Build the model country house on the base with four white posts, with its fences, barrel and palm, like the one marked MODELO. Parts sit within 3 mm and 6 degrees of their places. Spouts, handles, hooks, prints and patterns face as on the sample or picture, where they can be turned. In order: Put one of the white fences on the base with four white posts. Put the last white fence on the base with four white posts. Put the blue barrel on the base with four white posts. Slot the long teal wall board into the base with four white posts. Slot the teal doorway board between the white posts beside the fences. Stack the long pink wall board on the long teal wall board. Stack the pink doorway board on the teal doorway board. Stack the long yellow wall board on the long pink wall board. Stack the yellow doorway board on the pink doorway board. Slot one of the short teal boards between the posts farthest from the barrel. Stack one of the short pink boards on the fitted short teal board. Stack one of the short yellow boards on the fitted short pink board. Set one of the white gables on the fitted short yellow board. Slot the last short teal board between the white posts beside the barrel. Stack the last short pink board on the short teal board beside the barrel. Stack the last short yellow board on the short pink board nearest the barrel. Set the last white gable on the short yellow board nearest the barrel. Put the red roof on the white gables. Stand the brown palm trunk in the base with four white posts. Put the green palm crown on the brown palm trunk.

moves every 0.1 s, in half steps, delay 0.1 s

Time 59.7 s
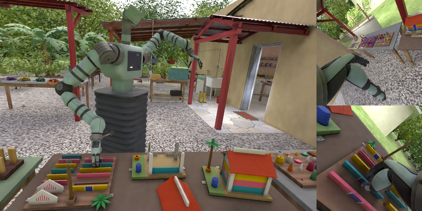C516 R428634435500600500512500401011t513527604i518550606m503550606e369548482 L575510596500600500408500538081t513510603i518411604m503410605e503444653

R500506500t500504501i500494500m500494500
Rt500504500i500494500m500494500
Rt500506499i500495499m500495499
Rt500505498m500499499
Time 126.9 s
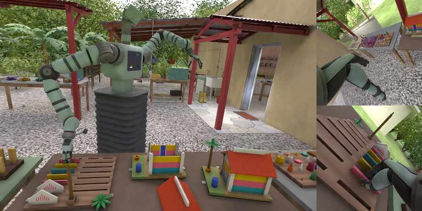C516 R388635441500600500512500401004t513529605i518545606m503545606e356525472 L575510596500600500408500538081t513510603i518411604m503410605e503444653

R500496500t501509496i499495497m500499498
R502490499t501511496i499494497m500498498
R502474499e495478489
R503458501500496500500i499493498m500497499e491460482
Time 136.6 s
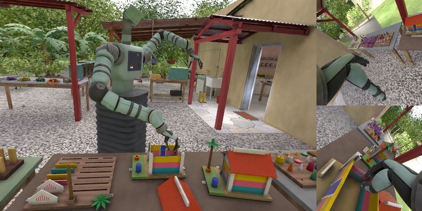C516 R521612444504600496599496484017t513524604i518554605m503554605e432539437 L576510596500600500408500538081t513510603i518411604m503410605e502445654

R396504490501522502500
R396506491503522501500
R396508491502522499500
R396508491500520500500
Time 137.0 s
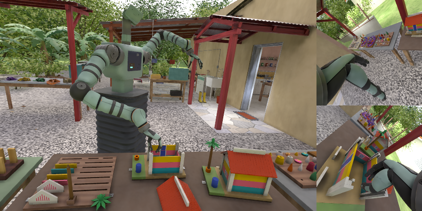C516 R498613441503600496594496467017t513524604i518554605m503554605e411540438 L576510596500600500408500538081t513510603i518411604m503410605e502445653

R396506491501522502500e418482519
R396506491501522502500e420480522
R398506491500524500500e422482530
R398506491500524500500
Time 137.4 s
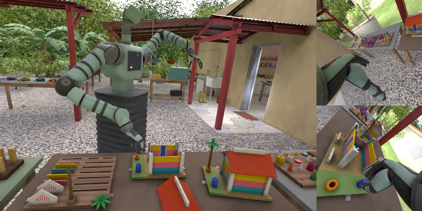C516 R473615439502600496586496449017t513524604i518554605m503554605e387535444 L576510596500600500408500538081t513510603i518411604m503410605e503444653

R399508492500526500500
R399508492500526500500
R398506491501528502500
R398506491501530502500e441480548
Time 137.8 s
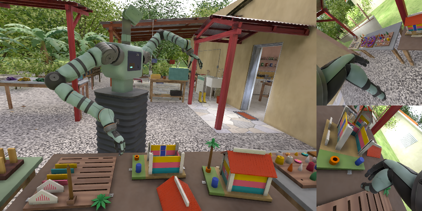C516 R453616437502600497576497435017t513524604i518554605m503554605e375532452 L576510596500600500408500538081t513510603i518411604m503410605e503444653

R400506490500532500500e444480551
R401506492500532500500
R405506492503534501500
R410506492503534501500
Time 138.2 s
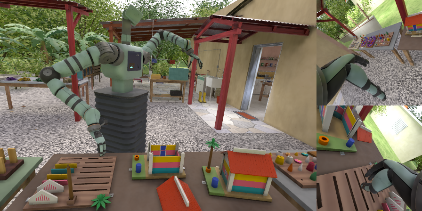C516 R428618435501600499555498417017t513524604i518554605m503554605e360526466 L575510596500600500408500538081t513510603i518411604m503410605e502445653

R417504493500534500500
R424504494498532501500
R421506491501526502500e480486536
R411508489501522502500e480480532
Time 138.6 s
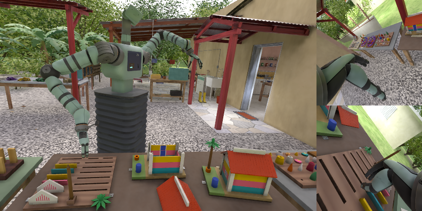C516 R410620433500600499534499406017t513524604i518554605m503554605e354524477 L575510596500600500408500538081t513510603i518411604m503410605e503444653

R407514491500524500500e482488537
R410520492500528500500
R433524494501524502500
R463528497501516502500
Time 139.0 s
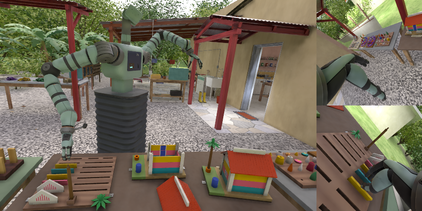C516 R392623431500600500518500402017t513524604i518554605m503554605e351522483 L575510596500600500408500538081t513510603i518411604m503410605e503444653

R484520499500508500500
hold
hold
R502498499
hold
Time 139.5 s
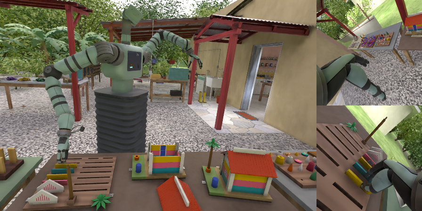C516 R389627431500600500513500401017t513524604i518554605m503554605e352526485 L575510596500600500408500538081t513510603i518411604m503410605e503444653

R502502499
R502516499
R502530499t500503500i500496500m501497500
R502532499t500504500i500495500m501496500
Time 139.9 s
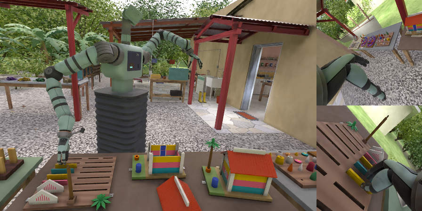C516 R389630431500600500513500401017t513524604i518554605m503554605e353528486 L575510596500600500408500538081t513510603i518411604m503410605e503444653

R503526501i500495500m500496500
R503514501t500504500i500494500m500495500
R502506499i500495500m500496500
Rt500503500i500494500m500495500
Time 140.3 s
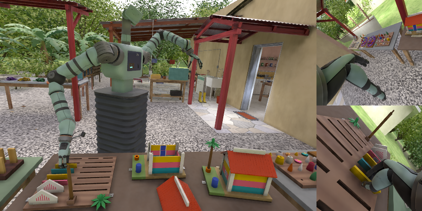C516 R389635431500600500513500401006t513529604i518547606m504548605e356533487 L575510596500600500408500538081t513510603i518411604m503410605e503444653

Rt500504500m500495500
Rt500499500i500499499m500495500
Rt500502499i500496498m500500499
R501494502t500507498i499494498m500499499
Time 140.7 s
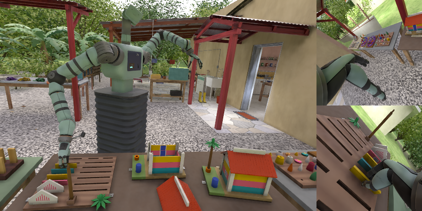C516 R389635430500600500513500401004t513528605i518545606m503545606e356533487 L575510596500600500408500538081t513510603i518411604m503410605e503444653

R501486502t501512496i499492497m500499498
R500472500t501512496i499492497m500498499
R506458499500496500500i499491497m500497499
R521456501500482500500m500497499e484460476
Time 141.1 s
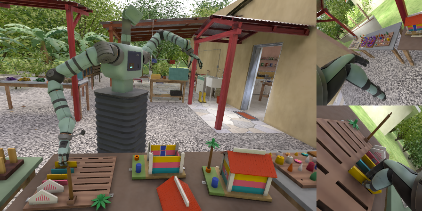C516 R390630431500600500514500401002t513531604i517545606m503546605e353529486 L575510596500600500408500538081t513510603i518411604m503410605e503444653

R539458504500472500500e490460465
R564454505500472500500
R582448505500474500500
R590448508500476500500
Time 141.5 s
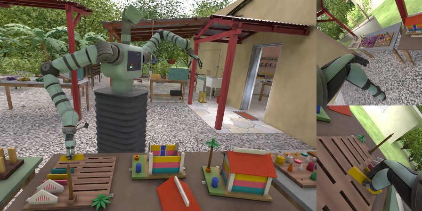C516 R400621432500600500531500405002t513531604i517545606m503546605e352522480 L575510596500600500408500538081t513510603i518411604m503410605e503444653

R588450509502478499500
R581456508502474499500e520478440
R579462507500468500500
R583466507500464500500
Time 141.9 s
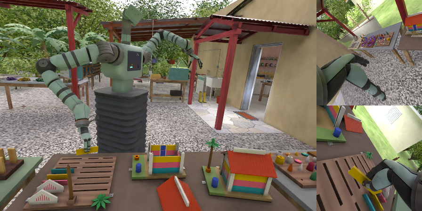C516 R421610434499600500552500415002t512531604i517544606m503546605e356516465 L575510596500600500408500538081t513510603i518411604m503410605e503444653

R588468507502464499500
R594468507502464499500
R599470508500464500500e560490425
R602472509500466500500e567492426
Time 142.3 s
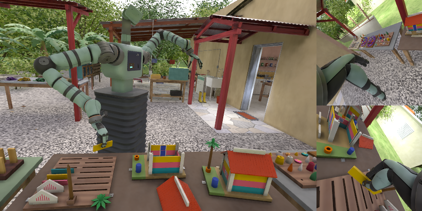C516 R439605435499600500571500430002t512531604i517544606m503546605e363515454 L575510596500600500408500538081t513510603i518411604m503410605e503444653

R602474509502468499500
R602476509502470499500
R602476509502472499500
R602478509502472499500
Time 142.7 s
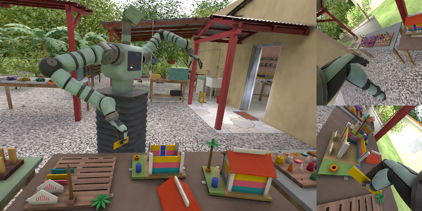C516 R465599438499600500587501451002t512531604i517544606m503546605e383516437 L576510596500600500408500538081t513510603i518411604m503410605e502445653

R603480511500474500500
R604480510500474500500
R604482510502474499500
R604482510502476499500
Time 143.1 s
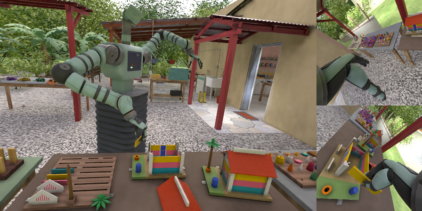C516 R488596440499600500595501470002t512531604i517544606m503546605e401521431 L576510596500600500408500538081t513510603i518411604m503410605e502444653

R603484511501478497500
R603484511501478497500
R603486511500478500500
R603490511500476500500
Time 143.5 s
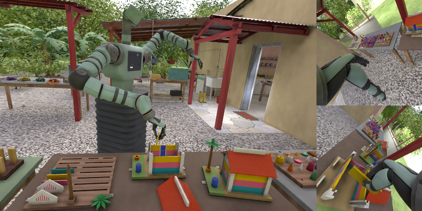C516 R511594442499600500599501487002t512531604i517544606m503546605e420526429 L576510596500600500408500538081t513510603i518411604m503410605e502444653

R600496510499472498500
R591506510499470498500
R575518509501472497500
R546528505499482498500
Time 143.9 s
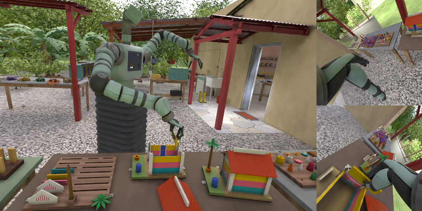C516 R530595444499600500600501506002t512531604i517544606m503546605e436528431 L576510596500600500408500538081t513510603i518411604m503410605e502445653

R521530503499492498500t501510497m501496498
R505516502
R498504501500500500500
R496498500
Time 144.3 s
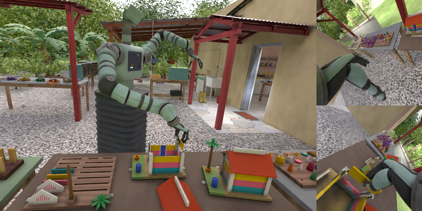C516 R535601445499600500599501512002t512530604i517544606m504546605e444531434 L576510596500600500408500538081t513510603i518411604m503410605e502445654

hold
hold
R498500501506504490500
R497502499515508484500
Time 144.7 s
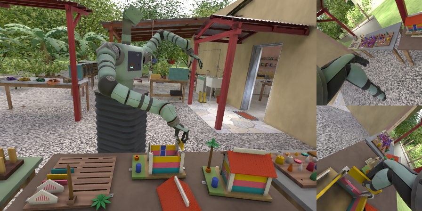C516 R535601445502600502599498511002t512530604i517544606m504546605e443531434 L576510596500600500408500538081t513510603i518411604m503410605e502445654

R497502499510506489500
R496506500
R498510501
R498514501
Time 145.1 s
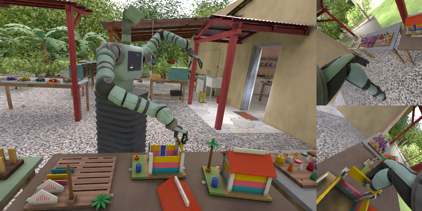C516 R535602445507600506599493508002t512530604i517544606m504546605e441533434 L576510596500600500408500538081t513510603i518411604m503410605e502445654

R498508501
hold
hold
hold
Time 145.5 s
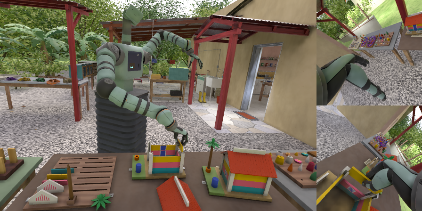C516 R535604445507600506599493508002t513530604i517544606m504545605e442534435 L576510596500600500408500538081t513510603i518411604m503410605e502445654

R498498501504500500500
hold
R499500503503498501500
R499500503
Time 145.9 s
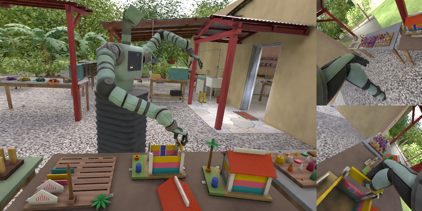C516 R535605445506599509599493509002t512530604i517544606m504545605e442534435 L576510596500600500408500538081t513510603i518411604m503410605e502445654

R498498501
R498498501
hold
hold
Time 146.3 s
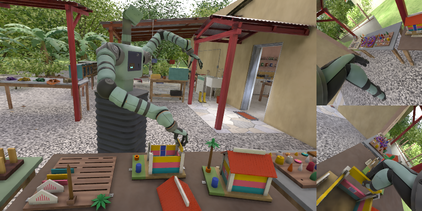C516 R535605445506599509599493509002t512530604i517544606m504545605e442534435 L576510596500600500408500538081t513510603i518411604m503410605e502445654

R498510501
R498524501
R498532501501500502500
R498534501
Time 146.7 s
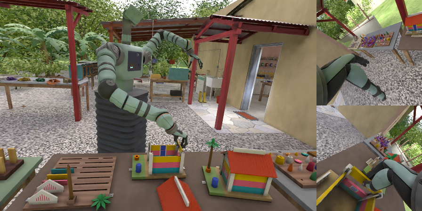C516 R535609445506599509599493509002t512530604i517544606m504545605e443535436 L576510596500600500408500538081t513510603i518411604m503410605e502445654

R498530501
R496522502t501508498i500494498m500497499
R496510500t501503499i500498499m500499499
R498500501t500499500i500501500m500501500
